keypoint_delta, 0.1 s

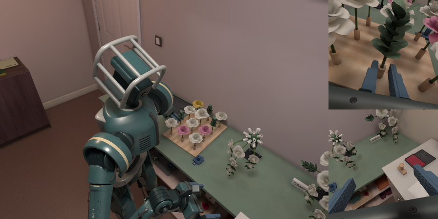R 170 734 418, 81 51 28, 33 0 -94, 110. L 128 1080 1259, 74 42 -53, -59 0 -81, 20. Base. Camera 1147, 1 61 79, 100 -2 0

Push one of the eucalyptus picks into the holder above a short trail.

R500500500 L512502491499502501499502501
